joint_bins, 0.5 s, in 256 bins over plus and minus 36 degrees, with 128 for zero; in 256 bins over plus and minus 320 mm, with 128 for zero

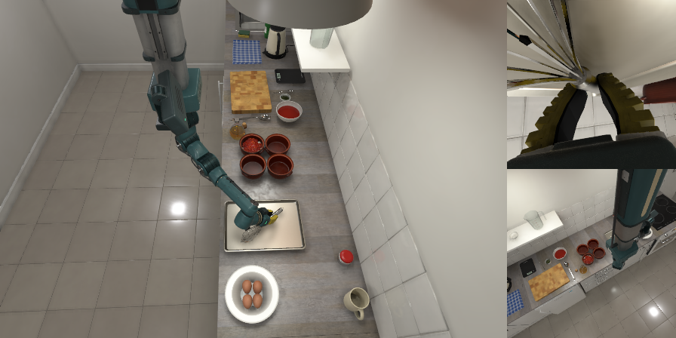R joints -40 -4 67 31 47 -86 88, 273 401 43, -39 63 -67, -78 -62 -14, 15. Torso joints 397. Base. Camera 867 244 1298, -57 5 -82, 4 100 3

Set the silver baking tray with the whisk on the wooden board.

128 129 127 128 128 128 127 112 128 128 128 128
